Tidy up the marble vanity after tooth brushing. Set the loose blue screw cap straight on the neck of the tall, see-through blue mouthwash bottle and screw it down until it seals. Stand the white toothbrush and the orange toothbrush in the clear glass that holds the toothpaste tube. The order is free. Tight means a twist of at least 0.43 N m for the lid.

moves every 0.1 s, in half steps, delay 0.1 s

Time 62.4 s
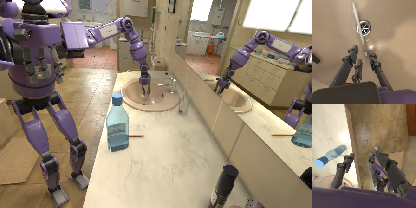C530 R413558382500600500402500518060e339499342 L493661578515599507401514510027e447526560

L505554503500498500500
L505552507
L503540506
L501526504
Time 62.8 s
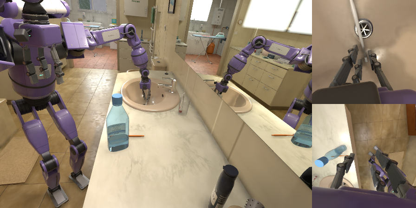C530 R413558382500600500402500518060e339499342 L494673579514599507401514509027e453536557

L502518502
L502514502
hold
L500502500
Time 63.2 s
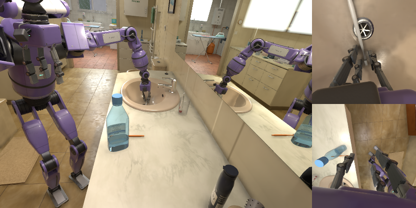C530 R413558382500600500402500518060e339499342 L494676579515599507401514509027e454539557

hold
hold
L500502500500500500480
hold
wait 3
